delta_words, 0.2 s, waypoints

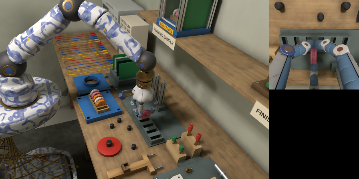R 71 642 712, 0 100 0, 10 0 99, 32, tips 0 -8 147, 6 4 146, -49 28 148. Base. Camera 737, 4 59 81, 100 -7 0

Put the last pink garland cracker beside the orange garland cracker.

R left 42 up 12 away 16 ccw 1 close 15t500503499i498499499m503498500 B500500500
